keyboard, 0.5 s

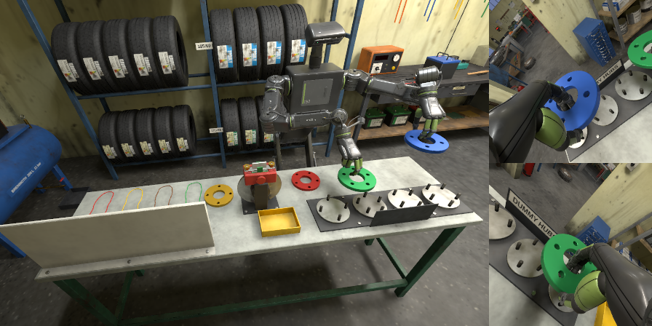R 415 635 745, 2 100 -5, 29 -5 -95, 37, tips 14 21 124, 23 73 125, 7 73 125, -10 43 56, -22 42 51. L 694 509 813, 0 100 -4, 1 4 100, 37, tips 15 -21 124, 23 -73 125, 6 -73 125, -10 -43 56, -22 -42 51. Base. Camera 820, -3 62 79, 100 5 0

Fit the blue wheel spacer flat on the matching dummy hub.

R> d70 f76 s12 q6 x15 thumb 1 0 0 L> x15 thumb -1 0 0
